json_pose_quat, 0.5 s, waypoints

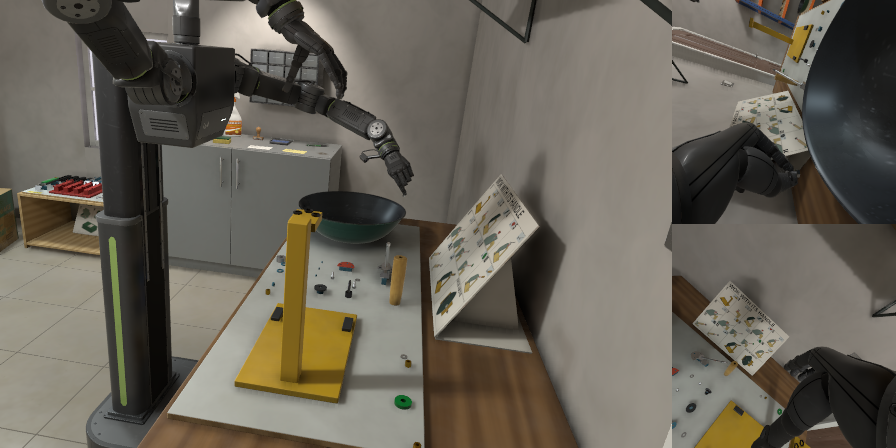R 432 -307 465, 0 0 -100, 100 0 0, 81, tips 13 -10 103, 18 89 104, 3 90 105, -11 90 102, -24 88 86. L 624 217 157, 51 -2 -86, -15 98 -12, 0, tips 13 -32 105, 14 -45 106, 5 -37 58, -8 -34 51, -18 -33 46. Base. Camera 607 -1228 538, -11 94 -33, 99 15 8
{"right": {"position": [0.432, -0.307, 0.465], "rotation": [0.001, -0.707, -0.707, 0.001], "gripper": 0.081, "thumb": [0.013, -0.010, 0.103], "index": [0.018, 0.089, 0.104], "middle": [0.003, 0.090, 0.105], "ring": [-0.011, 0.090, 0.102], "little": [-0.024, 0.088, 0.086]}, "left": {"position": [0.624, 0.217, 0.157], "rotation": [0.264, -0.090, 0.960, -0.037], "gripper": 0.000, "thumb": [0.013, -0.032, 0.105], "index": [0.014, -0.045, 0.106], "middle": [0.005, -0.037, 0.058], "ring": [-0.008, -0.034, 0.051], "little": [-0.018, -0.033, 0.046]}, "base": [0.000, 0.000, 0.000]}

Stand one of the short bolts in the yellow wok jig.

{"left": {"position": [0.557, 0.037, 0.254], "rotation": [0.259, -0.019, 0.964, -0.058], "thumb": [0.013, -0.036, 0.103], "index": [0.015, -0.041, 0.104], "ring": [-0.008, -0.034, 0.052]}}
